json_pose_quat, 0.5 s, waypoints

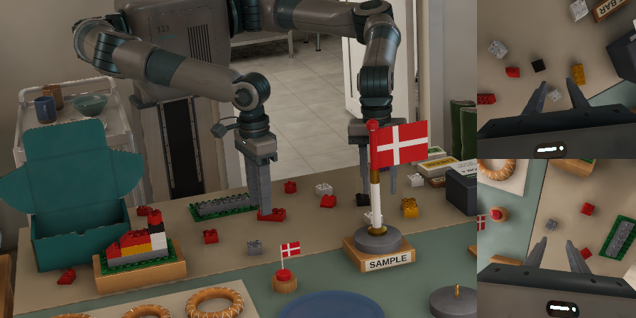R 756 -57 99, 0 -1 -100, -100 -1 0, 50. L 757 242 63, 0 0 -100, 56 83 0, 50. Base. Camera 2251 -619 832, -88 31 -36, 37 92 -10
{"right": {"position": [0.756, -0.057, 0.099], "rotation": [0.004, 0.709, -0.705, 0.004], "gripper": 0.050}, "left": {"position": [0.757, 0.242, 0.063], "rotation": [0.001, -0.294, -0.956, 0.001], "gripper": 0.050}, "base": [0.000, 0.000, 0.000]}

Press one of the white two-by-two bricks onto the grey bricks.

{"right": {"position": [0.674, 0.056, 0.086], "rotation": [0.003, 0.709, -0.705, 0.004]}, "left": {"position": [0.795, 0.302, 0.047], "rotation": [-0.001, -0.230, -0.973, -0.002]}}
